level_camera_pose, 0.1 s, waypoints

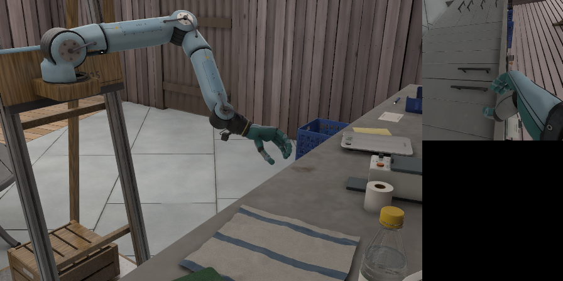R 226 552 1343, 48 67 -57, 83 -15 54, 45, tips 15 16 124, 21 77 125, 4 77 125, -12 78 122, -28 79 109. Camera 1430, 0 34 94, 100 0 0
R556638586548567443583485554045t500500500i500500500m500500500r500500500l500500500

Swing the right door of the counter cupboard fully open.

R560647587559559444573491568046t501500500
